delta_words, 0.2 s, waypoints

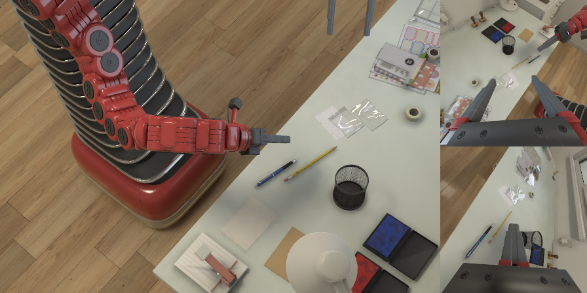R 38 1386 828, 72 63 30, 70 -64 -32, 0. L 204 1234 1038, -11 77 -63, -99 -17 -3, 80. Camera 1530, -8 86 51, 100 9 0

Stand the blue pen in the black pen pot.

R left 5 down 5 near 4 tipaway 3 cw 1 tipleft 1 open 15 L right 0
